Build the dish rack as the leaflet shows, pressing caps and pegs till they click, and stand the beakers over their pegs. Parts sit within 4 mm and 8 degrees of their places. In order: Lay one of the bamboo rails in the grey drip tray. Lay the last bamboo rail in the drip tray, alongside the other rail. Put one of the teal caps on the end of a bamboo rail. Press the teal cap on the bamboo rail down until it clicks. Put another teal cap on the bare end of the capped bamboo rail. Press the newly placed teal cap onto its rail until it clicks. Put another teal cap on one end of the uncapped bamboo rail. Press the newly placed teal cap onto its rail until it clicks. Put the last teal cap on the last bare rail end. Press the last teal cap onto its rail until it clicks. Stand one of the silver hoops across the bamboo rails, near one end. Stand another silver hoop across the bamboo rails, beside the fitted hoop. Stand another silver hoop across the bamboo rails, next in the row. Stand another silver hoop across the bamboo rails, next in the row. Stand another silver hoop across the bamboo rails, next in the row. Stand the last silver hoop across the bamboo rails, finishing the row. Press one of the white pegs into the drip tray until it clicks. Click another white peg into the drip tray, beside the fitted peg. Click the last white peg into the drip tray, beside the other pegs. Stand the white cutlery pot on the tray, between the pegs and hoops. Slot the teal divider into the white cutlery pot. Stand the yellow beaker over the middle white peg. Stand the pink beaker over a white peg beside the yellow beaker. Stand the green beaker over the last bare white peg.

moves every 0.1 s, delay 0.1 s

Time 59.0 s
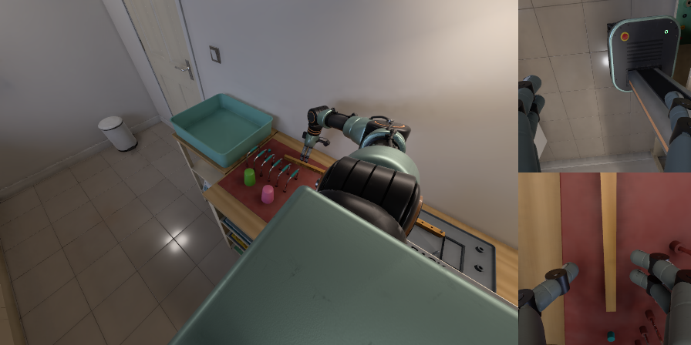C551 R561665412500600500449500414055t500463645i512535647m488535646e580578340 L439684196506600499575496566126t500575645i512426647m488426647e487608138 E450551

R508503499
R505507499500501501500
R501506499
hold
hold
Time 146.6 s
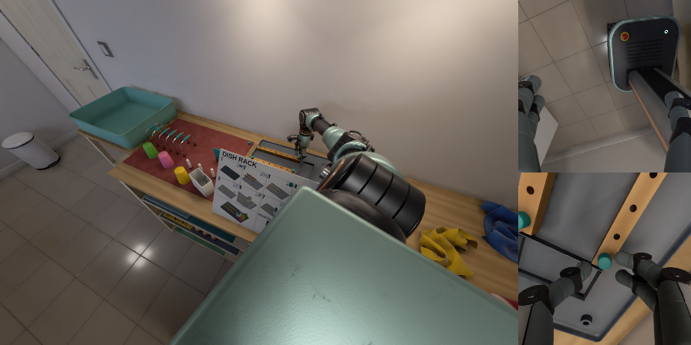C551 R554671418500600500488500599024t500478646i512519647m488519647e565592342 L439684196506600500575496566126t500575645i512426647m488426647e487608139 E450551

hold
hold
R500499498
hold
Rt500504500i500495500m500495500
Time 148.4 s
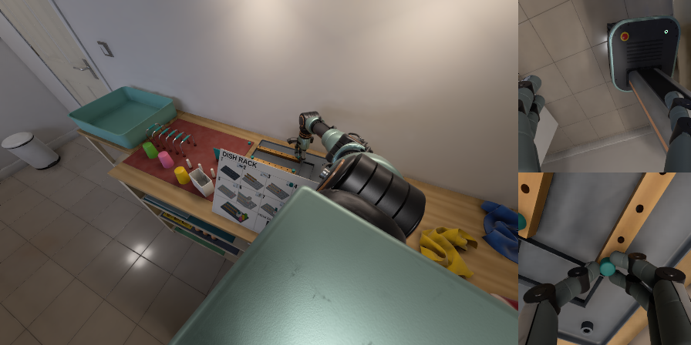C551 R554674417500600500488500599009t500487645i512514647m488512647e564593342 L439684196506600499575496566126t500575645i512426647m488426647e487608138 E450551

hold
R500495498
hold
hold
Rt500501500i500498500
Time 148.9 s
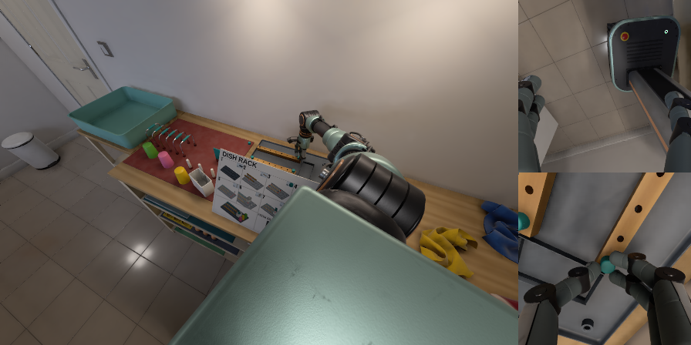C551 R554673417500600500488500599008t500488645i512513647m488512647e565592341 L439684196506600499575496566126t500575645i512426647m488426647e487608138 E450551

Rt500501500i500499500m500499500
Rt500499500i500501500m500501500
Rt500497500i500502500m500502500
Rt500496500i500503500m500504500
Rm500503500
hold
Rt500499500m500502500
Rt500499500
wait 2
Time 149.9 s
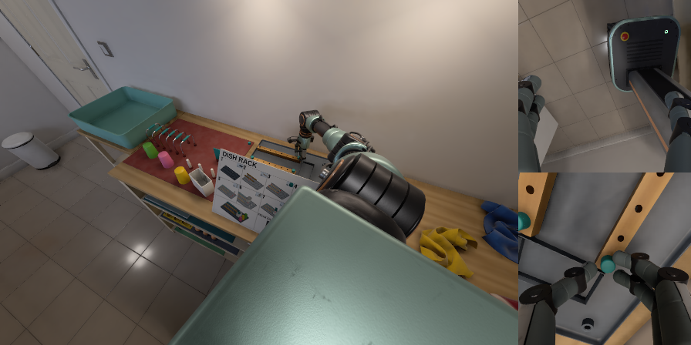C551 R554673417500600500488500599016t500483645i512517647m488517647e565592342 L439684196506600499575496566126t500575645i512426647m488426647e487608139 E450551

R500487499t500494500i500505499m500505499
R502477499500501500500
R511474500500504500500i500505500
R518480500500507500500m500502500
R521487500500509500500
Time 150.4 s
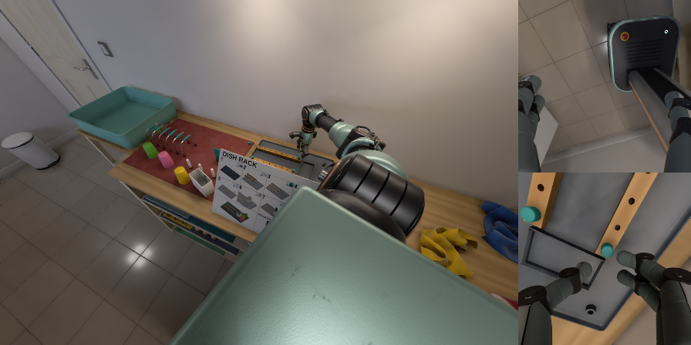C551 R557665418500600500492500600027t500478645i512521646m488521646e570588342 L439684196506600499575496566126t500575645i512426647m488426647e487608139 E450551

R518495500500508500500
R510499500500505500500
R503499499
hold
hold
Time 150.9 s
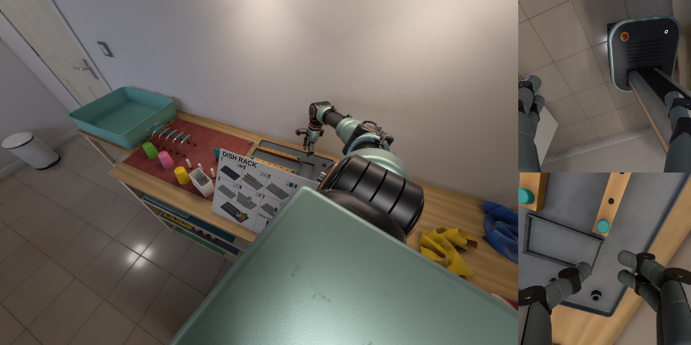C551 R563663418500600500502500600027t500477645i512522647m488522646e573584342 L439684196506600499575496566126t500575645i512426647m488426647e487608138 E450551

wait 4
R499499498
hold
hold
hold
B504501501
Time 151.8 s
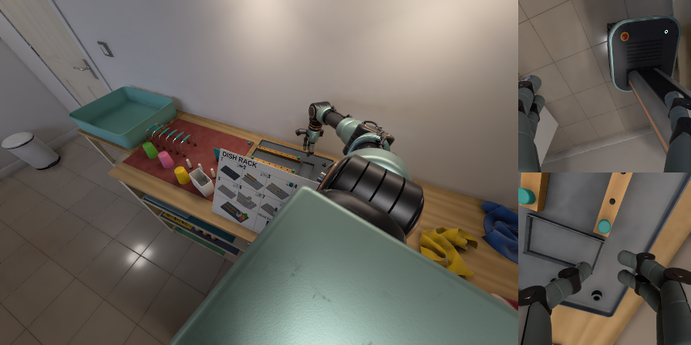C551 R563663418500600500502500600027t500477645i512522647m488522646e573584342 L439684196506600499575496566126t500575645i512426647m488426647e487608138 E450551

B516502505
B532505510
B545507514
B552508517
B551508517
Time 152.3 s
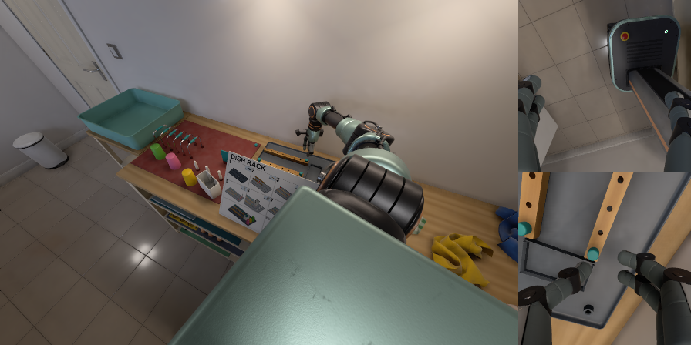C551 R561663419499600500501500600027t500477645i512522647m488522646e567584345 L438684197505600500575496566126t500575645i512426647m488426647e482608142 E450551

B542506513
B528504509
B513502504
B510501503
B522502507
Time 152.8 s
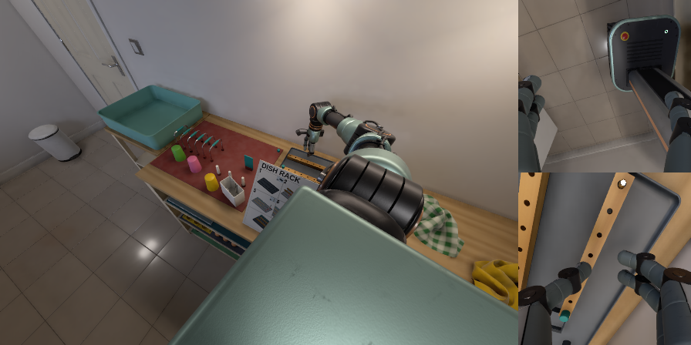C551 R564663417501600499502501600027t500477645i512522647m488522646e577583340 L441684195507600499575496566126t500575645i512426647m488426647e490607136 E450551

B539503511
B551504514
R489502506 B555504515
B549504514
B537503510
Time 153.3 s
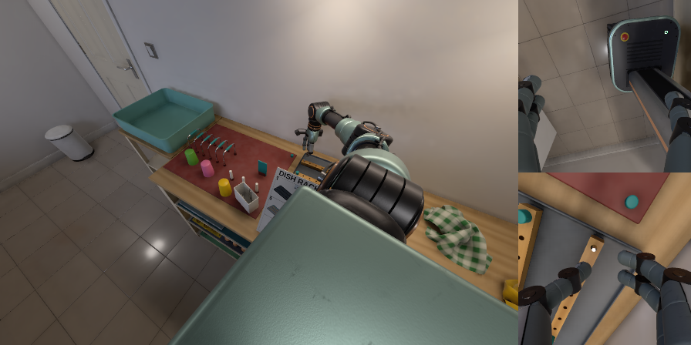C551 R562663418500600500501500600027t500477645i512522647m488522646e573584341 L439684196506600499575496566126t500575645i512426647m488426647e487609138 E450551

B521502506
hold
hold
hold
hold
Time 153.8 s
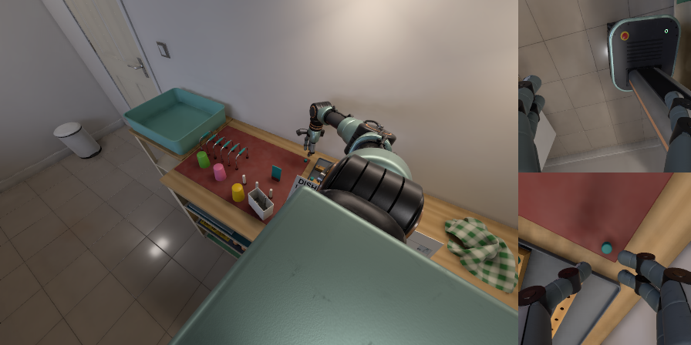C551 R564663418500600500501500600027t500477645i512522647m488522646e574583342 L440684196506600499575496566126t500575645i512426647m488426647e487607138 E450551

hold
hold
hold
hold
hold
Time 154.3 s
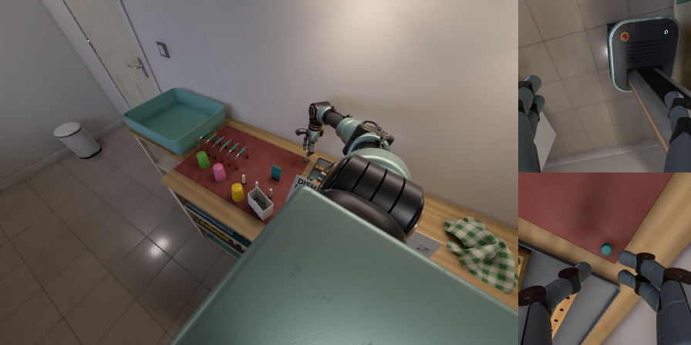C551 R563663418500600500501500600027t500477645i512522647m488522646e574584341 L440684196506600499575496566126t500575645i512426647m488426647e487608138 E450551

hold
R500508499
R500517500
R500522500
R500522499
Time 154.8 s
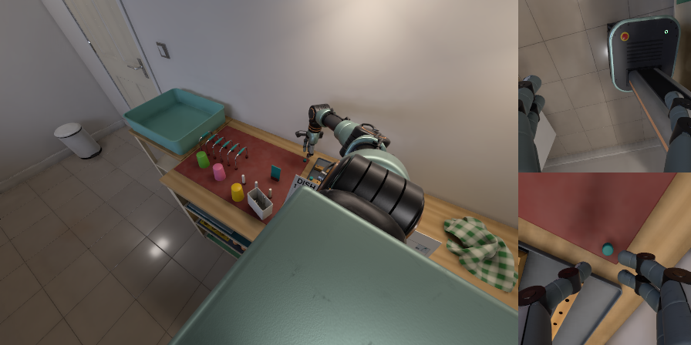C551 R563667418500600500501500600027t500477645i512522647m488522646e571587342 L439684196506600499575496566126t500575645i512426647m488426647e487608139 E450551

R500521499
R500519499
R500516499
R500511499
R499506499
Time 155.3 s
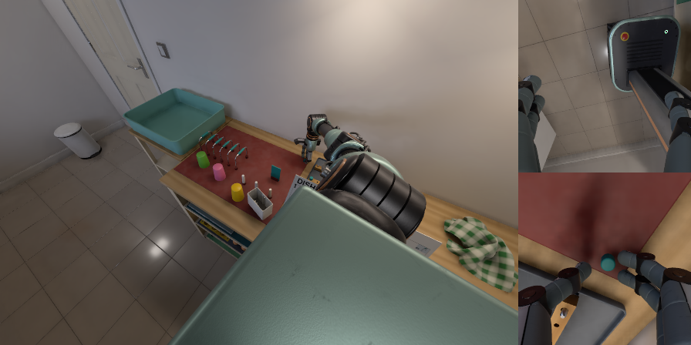C551 R563678418500600500501500600027t500477645i512522647m488522646e562592343 L439684196506600499575496566126t500575645i512426647m488426647e487608138 E450551

hold
hold
Rt500504500i500496500m500497500
Ri500495500m500496500
Rt500504500
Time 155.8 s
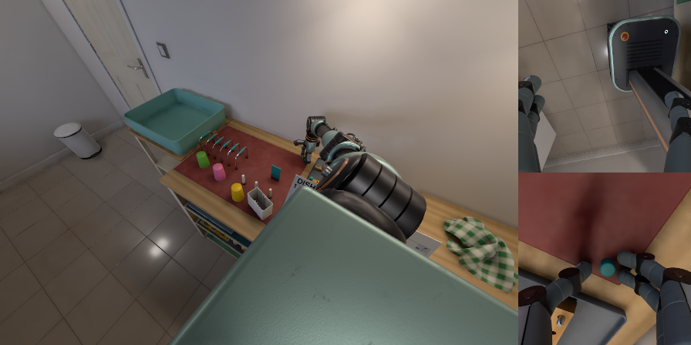C551 R563680418500600500501500600025t500479645i512521647m488521646e560593344 L439684196506600499575496566126t500575645i512426647m488426647e487608139 E450551

R500499498t500504500i500494499m500496500
Rt500504500i500494499m500496500
Rt500504500m500496500
Rt500504500i500495500m500496500
Rt500505500m500496500
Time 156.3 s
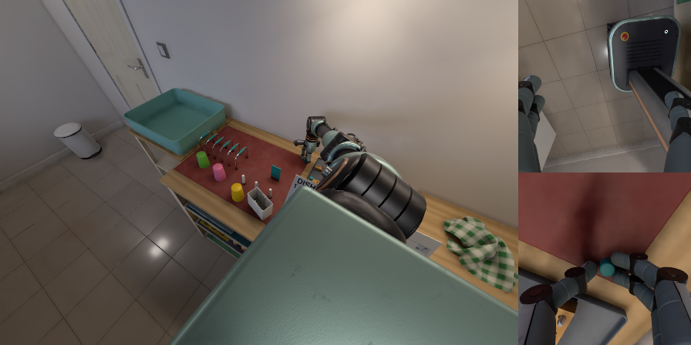C551 R563680418500600500501500600013t500484645i512514646m488515646e560593344 L439684196506600499575496566126t500575645i512426647m488426647e487608139 E450551

Rt500505500i500496500m500496500
Rt500499500i500501500m500496500
Rt500502499i500499500m500499500
Rt500505498i500496499m500498499
Rt500507497i500495498m500498498
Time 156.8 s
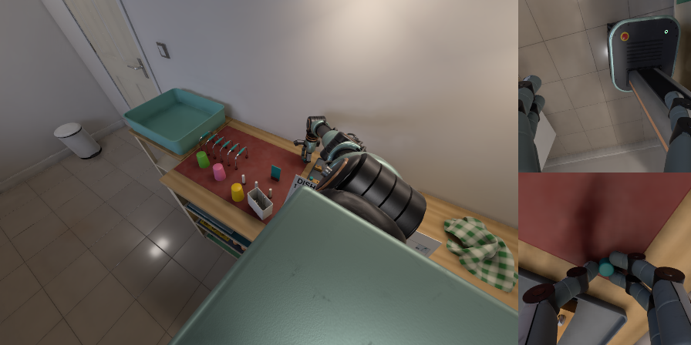C551 R563680418500600500501500600010t500485646i512513647m488512647e560593344 L439684196506600499575496566126t500575645i512426647m488426647e487608139 E450551

Rm500497498
R500499499t500506498m500496499
Rm500496499
Ri500495499
Rt500506498
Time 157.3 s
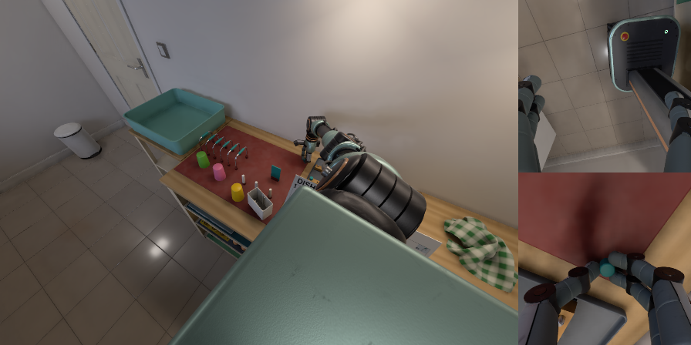C551 R563680418500600500501500600008t500487645i512512646m488512646e560593344 L439684196506600499575496566126t500575645i512426647m488426647e487608139 E450551

hold
Ri500495498m500495498
hold
R499499500
hold
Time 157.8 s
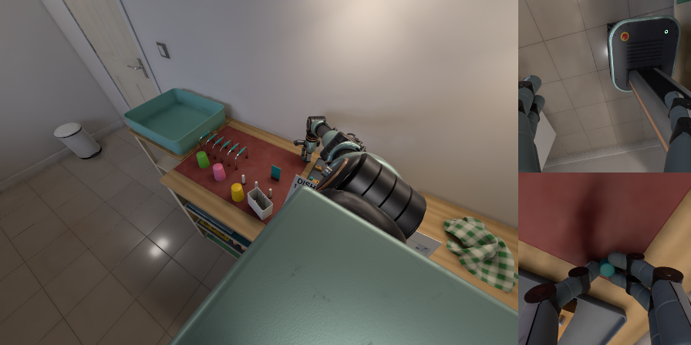C551 R563680418500600500501500600007t500487645i512512647m488512646e560593344 L439684196506600499575496566126t500575645i512426647m488426647e487608139 E450551

hold
hold
R500492499
R500485499
R501478499
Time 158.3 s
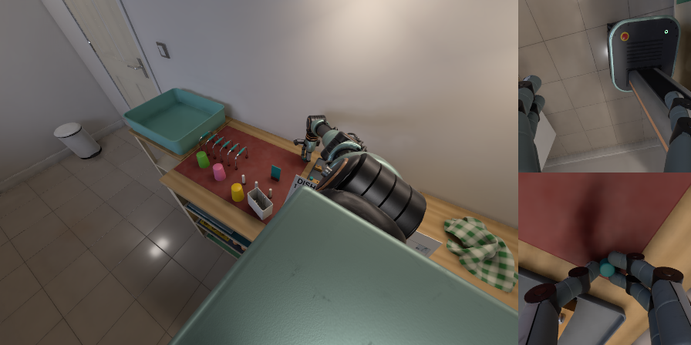C551 R563678418500600500501500600007t500487645i512512646m488512646e561593343 L439684196506600499575496566126t500575645i512426647m488426647e487608138 E450551

R500474498500499500500
R499470498500498500500
R498470497500497500500
R496479496500497501500
R495487496500497501500
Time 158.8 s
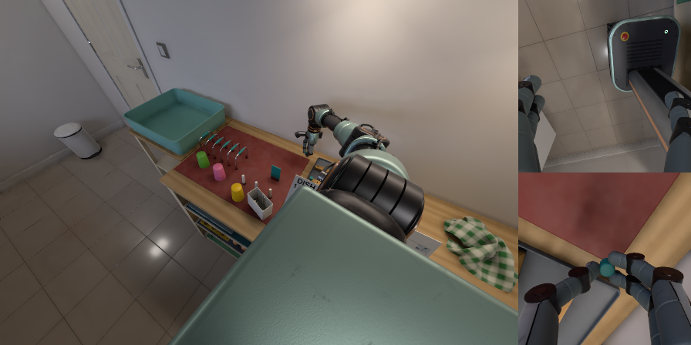C551 R562665418501600500498500600007t500487645i512512646m488512646e572586342 L439684196506600499575496566126t500575645i512426647m488426647e487608138 E450551

R496495496500497500500
R496497497500496500500
hold
R499498498
hold
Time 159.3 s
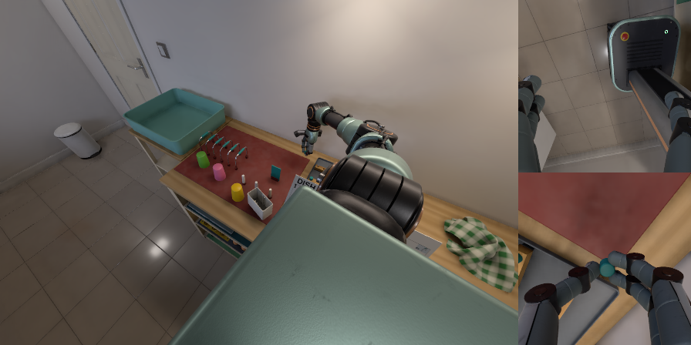C551 R561663417500600500493500600007t500487645i512512646m488512646e575583341 L439684196506600499575496566126t500575645i512426647m488426647e487608138 E450551

R500499499
hold
hold
B501501499
B507505490
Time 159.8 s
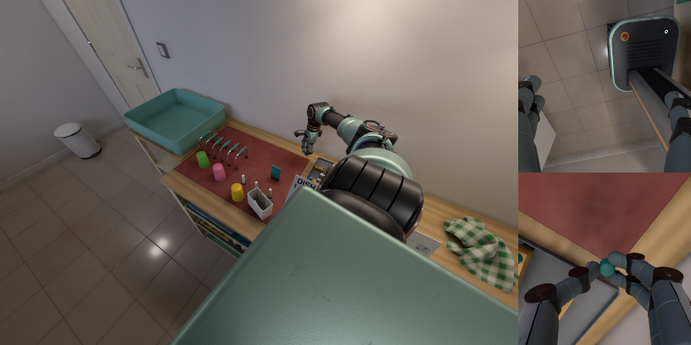C551 R561663416500600500493500600007t500487645i512512646m488512646e575583341 L439684196506600499575496566126t500575645i512426647m488426647e487608138 E450551

B519513473
B532521456
B542526444
B546528439
B543527442
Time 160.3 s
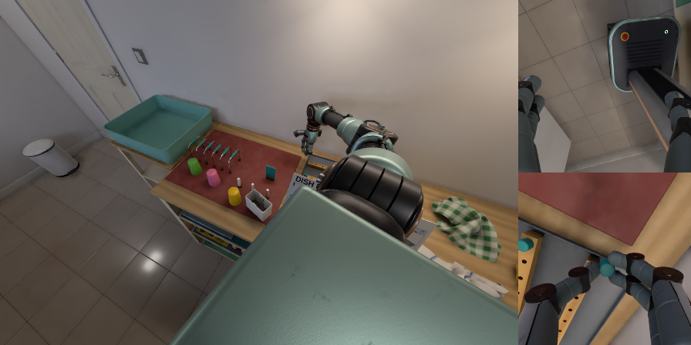C551 R560663417500600500493500600007t500487645i512512646m488512646e574583343 L439684196506600500575496566126t500575645i512426647m488426647e490608138 E450551

B536523450
B523515467
B510507484
hold
hold
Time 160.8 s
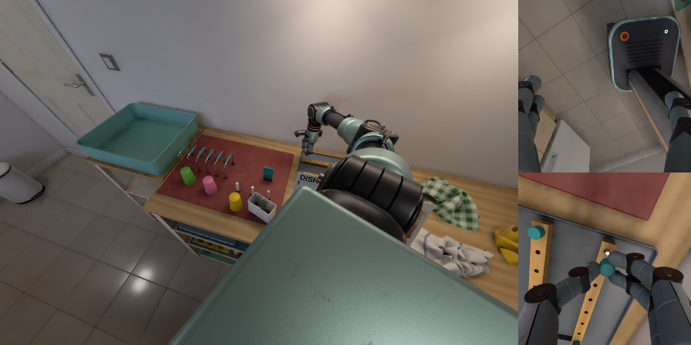C551 R562663416500600500493500600007t500487645i512512646m488512646e577583340 L441684196507600499575495566126t500575645i512426647m488426647e489608138 E450551

hold
hold
hold
hold
hold
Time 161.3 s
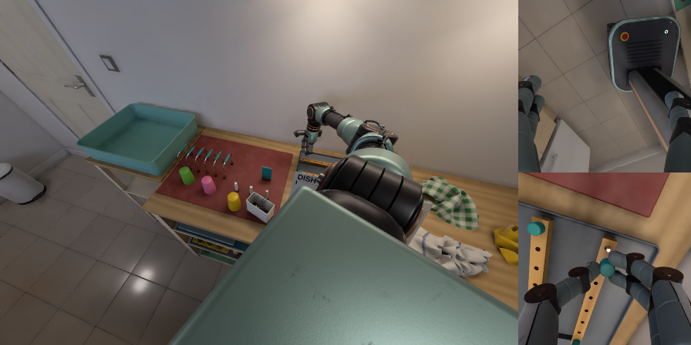C551 R561663416500600500493500600007t500487645i512512646m488512646e575583341 L440684196506600499575496566126t500575645i512426647m488426647e487608138 E450551

hold
R500503500
R498508501500499500500
R497512500
R498513499
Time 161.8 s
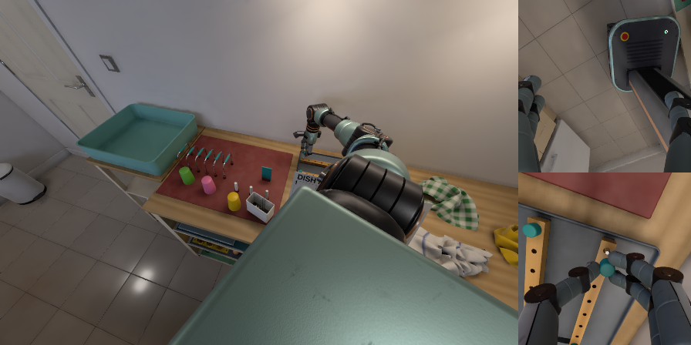C551 R560666417500600500492500600007t500487645i512512646m488512646e573585341 L439684196506600499575496566126t500575645i512426647m488426647e487608139 E450551

R499509498
hold
hold
hold
R499502500
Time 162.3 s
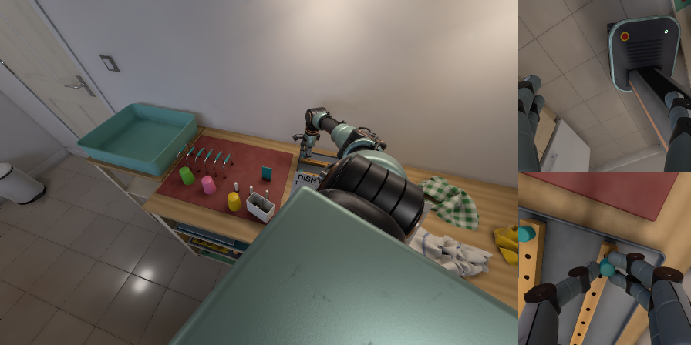C551 R560669417500600500492500600007t500487645i512512646m488512646e571588341 L439684196506600499575496566126t500575645i512426647m488426647e487608138 E450551

R499505500
R499507499
R500506499
R500506499
R500505499
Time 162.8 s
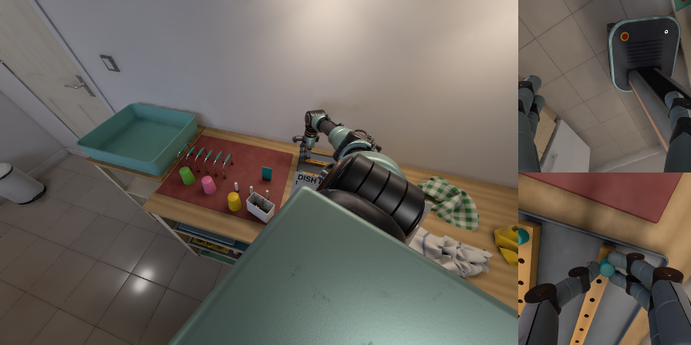C551 R560672417500600500492500600007t500487645i512512646m488512646e568590341 L439684196506600499575496566126t500575645i512426647m488426647e487608138 E450551

R500503498
hold
hold
hold
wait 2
R501498499
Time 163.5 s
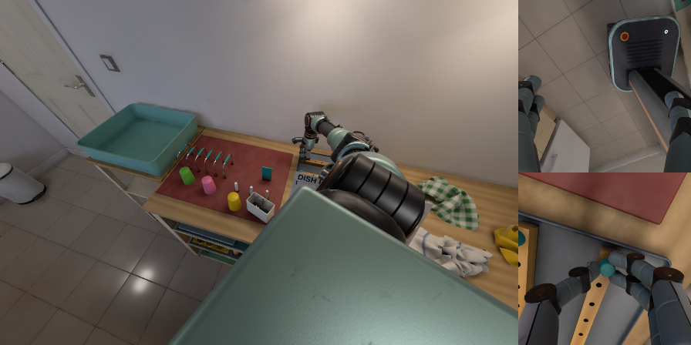C551 R560674417500600500492500600007t500488645i512512646m488512646e567591341 L439684196506600499575496566126t500575645i512426647m488426647e487608138 E450551

hold
R501498498
hold
hold
Rt500504498m500497499
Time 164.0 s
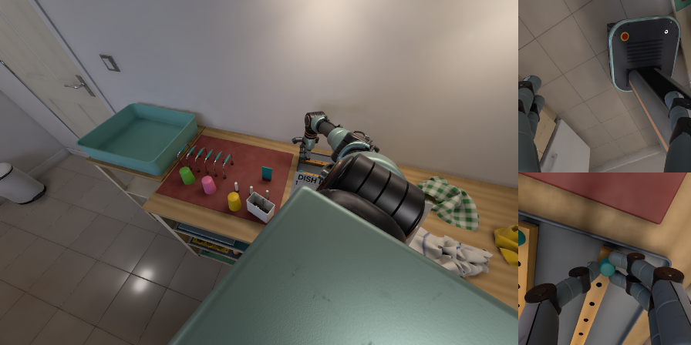C551 R560674417500600500492500600007t500488645i512512646m488512646e567591341 L439684196506600499575496566126t500575645i512426647m488426647e487608138 E450551

Rt500501500i500498500m500499500
Rt500499500i500501500m500501500
Rt500498500i500502500m500502500
Rt500497500i500503500m500503500
Rt500495500i500504500m500504500
Rt500495500i500505499m500505500
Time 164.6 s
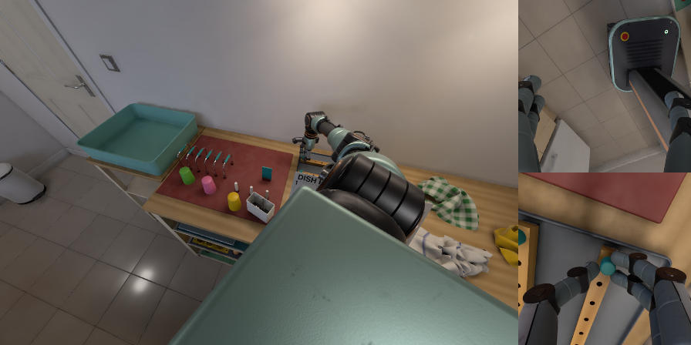C551 R560674417500600500492500600012t500486645i512515647m488514646e568591341 L439684196506600499575496566126t500575645i512426647m488426647e487608138 E450551

Rt500496500
Ri500502500
hold
Rt500499500
Ri500499500
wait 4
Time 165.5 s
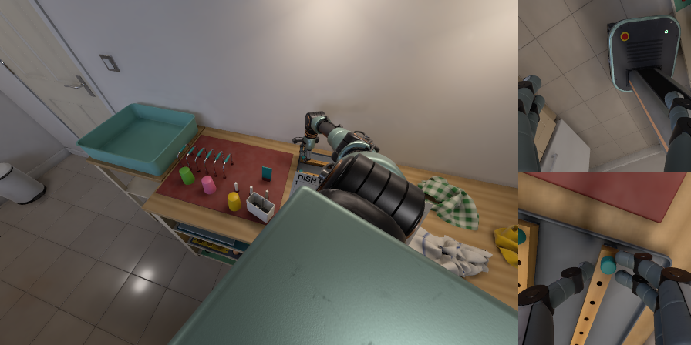C551 R560674417500600500492500600022t500480646i512519647m488519646e567591341 L439684196506600499575496566126t500575645i512426647m488426647e487608138 E450551

hold
R499499500
hold
hold
hold
R499491498
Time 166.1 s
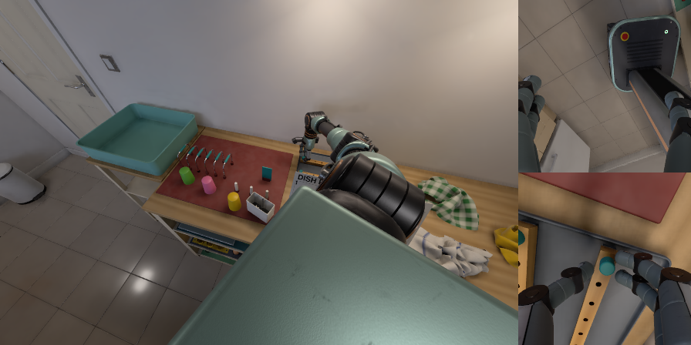C551 R560674417500600500492500600022t500480646i512519647m488519646e567591341 L439684196506600499575496566126t500575645i512426647m488426647e487608138 E450551

R500485499
R500486505
R500491510
R499497513
R498501513
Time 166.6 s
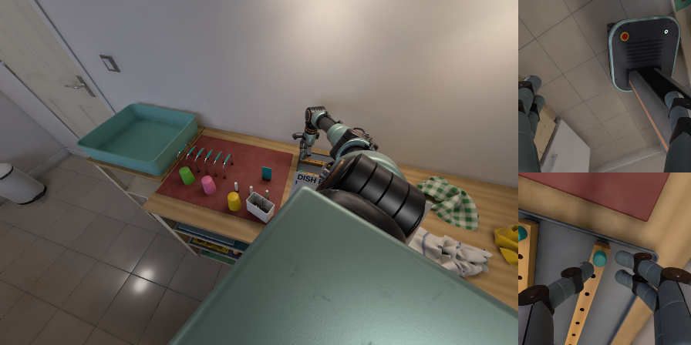C551 R560669420500600500492500600022t500480646i512519647m488519646e566589343 L439684196506600499575496566126t500575645i512426647m488426647e487608139 E450551

R498504508
R499506502
R500507499
R500508498
R500508499
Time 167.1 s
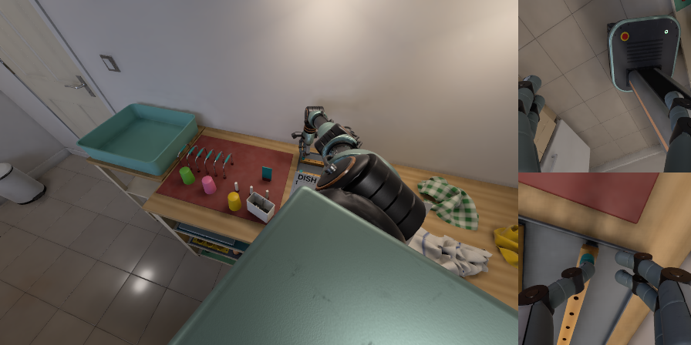C551 R560671424500600500492500600021t500481645i512519647m488519646e556589348 L440684197506600500575496566126t500575645i512426647m488426647e487608139 E450551

hold
Rt500498502
Rt500497502
R500506500
R500501500
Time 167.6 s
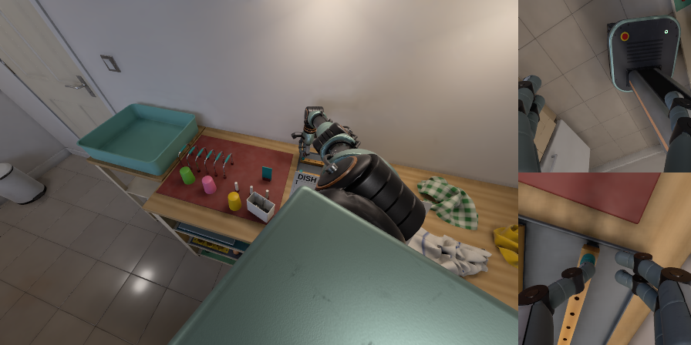C551 R560671424500600500492500600021t500481645i512519647m488519646e555589349 L440684197506600500575495566126t500575645i512426647m488426647e487608140 E450551

R501496498t500497502
R501495492t500496502
R502495486t500498501
R501499483t500501499
R500504486
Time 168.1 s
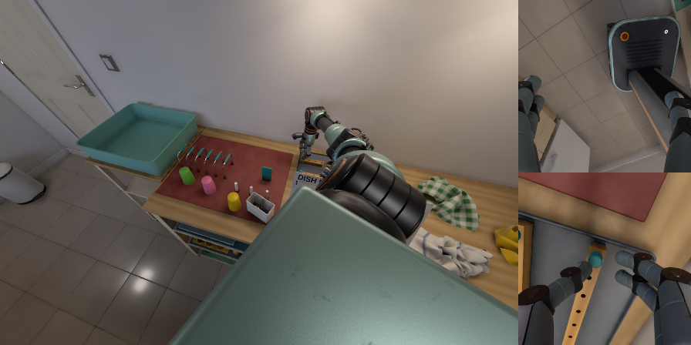C551 R560670419500600500492500600024t500478647i512519647m488519646e564590343 L439684196506600499575496566126t500575645i512426647m488426647e487608138 E450551

R500508492
R499510497
R499507499
hold
hold
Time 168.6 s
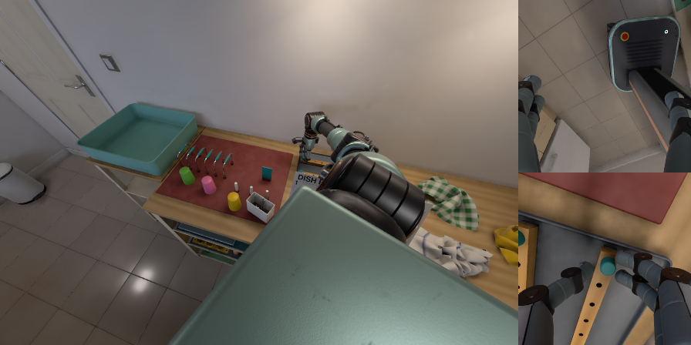C551 R560674417500600500492500600022t500480646i512519647m488519646e567591341 L439684196506600499575496566126t500575645i512426647m488426647e487608138 E450551

hold
hold
R500499499t500504500i500495500m500496500
Rt500505500
Rt500505500i500495500m500495500
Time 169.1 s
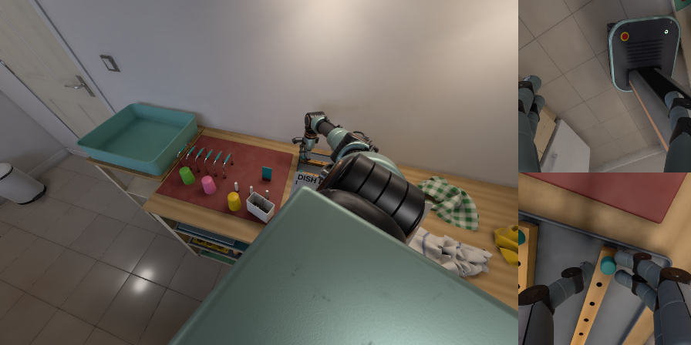C551 R560674417500600500492500600019t500481646i512517647m488517646e567591341 L439684196506600499575496566126t500575645i512426647m488426647e487608139 E450551

Rt500505500i500494500m500495500
Rt500505500i500499500m500495500
Rt500505500m500495500
Rt500503500m500499500
Rt500502499i500495498m500499499
Ri500494498
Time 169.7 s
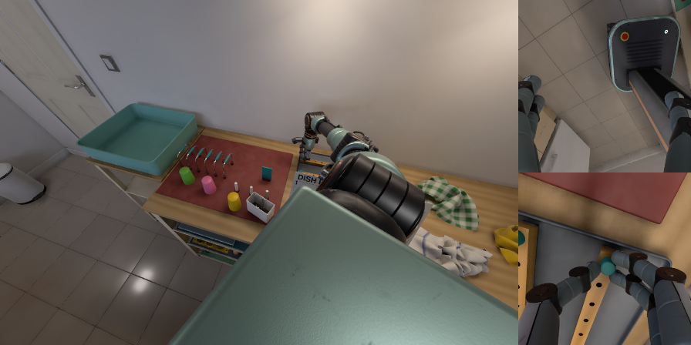C551 R560674417500600500492500600009t500488646i512514647m488513647e567591341 L439684196506600499575496566126t500575645i512426647m488426647e487608138 E450551

hold
Ri500496499
hold
hold
R500496499
R500493499
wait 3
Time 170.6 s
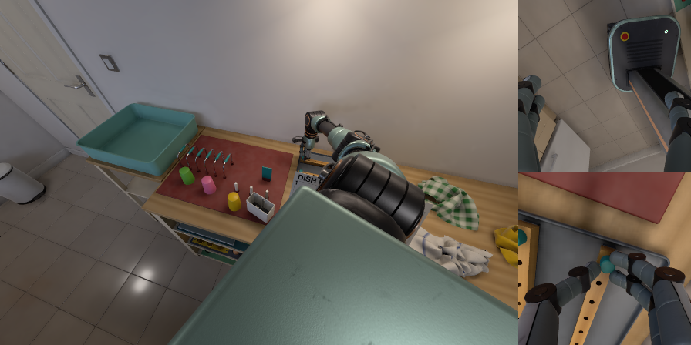C551 R560673417500600500492500600008t500487646i512514647m488512646e568591341 L439684196506600499575496566126t500575645i512426647m488426647e487608138 E450551

hold
Ri500498500
Rt500501500i500499500
R500498498t500499500i500501500m500501500
Rt500497500i500502500m500503500
Rt500496500i500504500m500504500
hold
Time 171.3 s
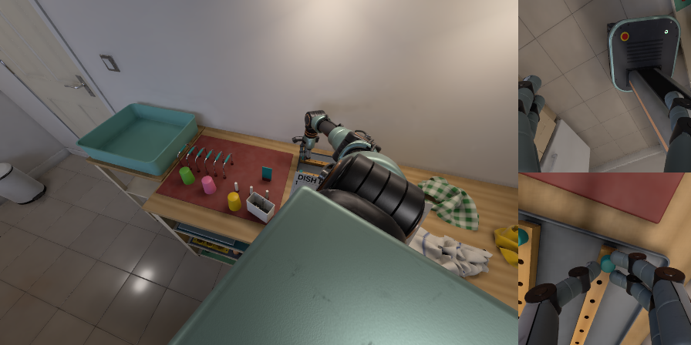C551 R560673417500600500492500600010t500487645i512515647m488513646e568591341 L439684196506600499575496566126t500575645i512426647m488426647e487608138 E450551

hold
Rt500498500
Ri500500499
Ri500499499
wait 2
R500487500t500497500i500502500m500503500
R498474500
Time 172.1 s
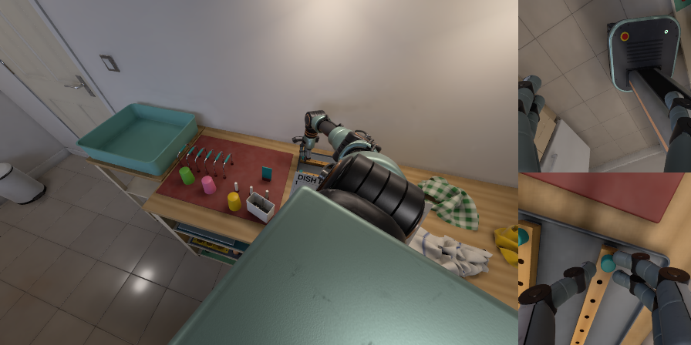C551 R560672417500600500492500600017t500482646i512517646m488516646e568590341 L439684196506600499575496566126t500575645i512426647m488426647e487608138 E450551

R492461501500497500500t500498500
R484455502500494500500
R472454505500491500500
R462461507500489501500
R454469508500486501500
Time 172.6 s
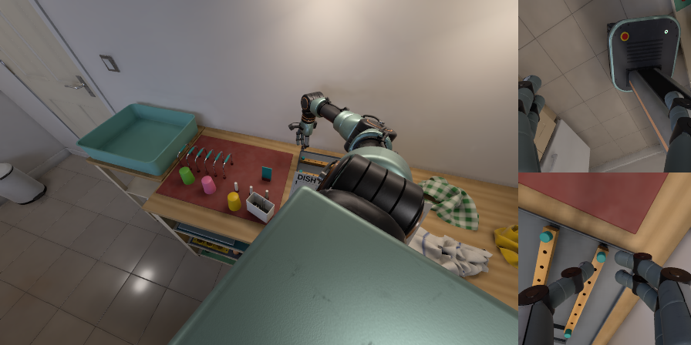C551 R551651419500600501482499598022t500480646i512519647m488519646e573581343 L439684196506600499575496566126t500575645i512426647m488426647e487608139 E450551

R449477507500484500500
R445484505500482500500
R444488503500481500500
R444492499500481500500
R443495496501481500500
